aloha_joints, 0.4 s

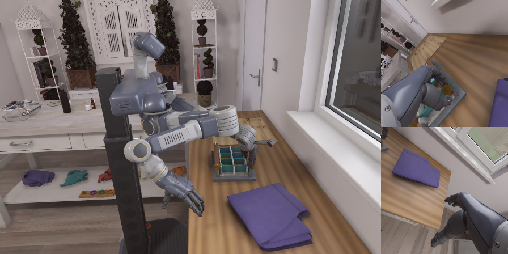R joints 44 101 89 111 -76 -115 -135, 140 -527 201, 0 0 -100, 96 -27 0, 96, tips 15 -12 123, 21 106 124, 4 106 125, -13 107 122, -28 104 102. L joints -49 78 -42 14 6 -107 116, 500 -162 95, 2 4 -100, -46 -89 -5, 32, tips 15 -23 124, 24 -70 125, 6 -70 125, -10 -40 66, -22 -39 59. Torso joints 531. Base. Camera 113 -1178 755, 10 91 -40, 99 -13 -5
[-0.853, 1.359, -0.741, 0.238, 0.111, -1.875, 2.018, 0.33, 0.015, -0.023, 0.124, 0.024, -0.070, 0.125, 0.006, -0.070, 0.125, -0.010, -0.040, 0.066, -0.022, -0.039, 0.059, 0.776, 1.771, 1.554, 1.939, -1.322, -2.001, -2.355, 1.00, 0.015, -0.012, 0.123, 0.021, 0.106, 0.124, 0.004, 0.106, 0.125, -0.013, 0.107, 0.122, -0.028, 0.104, 0.102, 0.531, 0.000, 0.000, 0.000]

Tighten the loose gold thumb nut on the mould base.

[-0.828, 1.330, -0.747, 0.310, 0.106, -1.890, 2.008, 0.23, 0.015, -0.028, 0.124, 0.024, -0.065, 0.125, 0.006, -0.065, 0.125, -0.010, -0.040, 0.066, -0.021, -0.040, 0.059, 0.775, 1.771, 1.553, 1.940, -1.322, -2.001, -2.355, 1.00, 0.015, -0.012, 0.123, 0.021, 0.106, 0.124, 0.004, 0.106, 0.125, -0.013, 0.107, 0.122, -0.028, 0.104, 0.102, 0.531, 0.000, 0.000, 0.000]
